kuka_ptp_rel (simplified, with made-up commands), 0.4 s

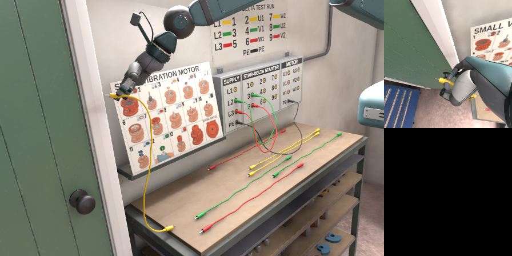R joints -55 51 57 30 93, 501 677 1302, -16 81 -57, 87 -16 -47, 1, tips 19 36 106, 19 57 108, 6 45 62. Torso joints 870. Camera -183 1025 1472, 72 -61 -33, -66 -74 -9

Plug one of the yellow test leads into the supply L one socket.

PTP_REL {A1 -0.64, A2 0.73, A3 -0.47, A4 -1.45, A5 -0.17}
GRIP(0.0)
